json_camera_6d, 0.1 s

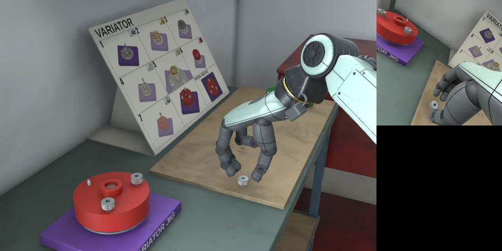R 107 82 830, 0 90 43, -83 -24 50, 28, tips 19 32 148, 31 79 149, 8 80 150, -13 49 79. Camera 1278, 0 -90 -43
{"arm": {"position": [0.107, 0.082, 0.830], "rotation": [-0.556, 0.356, -0.751, -0.831, -0.238, 0.502], "gripper": 0.028, "thumb": [0.019, 0.032, 0.148], "index": [0.031, 0.079, 0.149], "middle": [0.008, 0.080, 0.150], "ring": [-0.013, 0.049, 0.079]}}

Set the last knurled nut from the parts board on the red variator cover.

{"arm": {"position": [0.107, 0.091, 0.834], "rotation": [-0.555, 0.357, -0.751, -0.832, -0.239, 0.502], "gripper": 0.028, "thumb": [0.019, 0.032, 0.148], "index": [0.031, 0.079, 0.149], "middle": [0.008, 0.080, 0.150], "ring": [-0.013, 0.048, 0.079]}}
